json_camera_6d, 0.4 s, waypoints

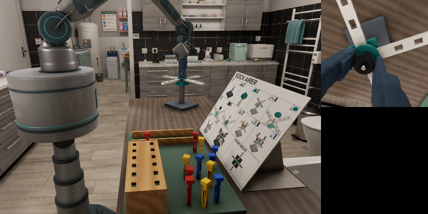R 129 -185 1269, 1 95 31, 12 30 -95, 34. Base. Camera 413, -1 -95 -31
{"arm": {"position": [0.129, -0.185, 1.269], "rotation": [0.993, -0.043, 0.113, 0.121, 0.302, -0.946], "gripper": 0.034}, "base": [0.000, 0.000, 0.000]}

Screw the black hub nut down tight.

{"arm": {"position": [0.118, -0.186, 1.272], "rotation": [0.812, 0.175, -0.557, -0.584, 0.258, -0.769], "gripper": 0.025}, "base": [0.000, 0.000, 0.000]}
